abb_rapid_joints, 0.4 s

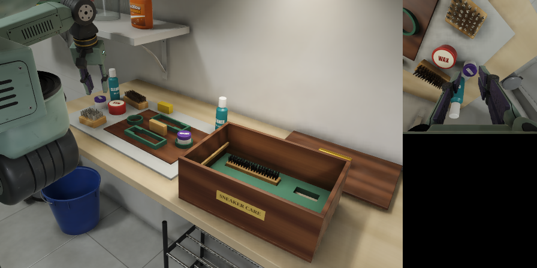R joints -96 96 77 99 91 92 139, 623 401 85, 19 15 -97, -61 79 0, 37. Torso joints 600. Base. Camera 72 -437 462, 69 53 -49, 62 -79 3
MoveAbsJ [-95.7,95.6,76.5,98.9,91.4,92.0,138.8], vmax, fine, tool0;
g_MoveTo 36.7;
Set_torso [599.9];
Set_base [0.0,0.0,0.0];

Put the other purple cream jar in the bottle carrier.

MoveAbsJ [-95.4,94.2,78.3,98.7,93.2,90.5,138.9], vmax, fine, tool0;
g_MoveTo 57.2;
Set_base [0.0,-0.1,0.0];
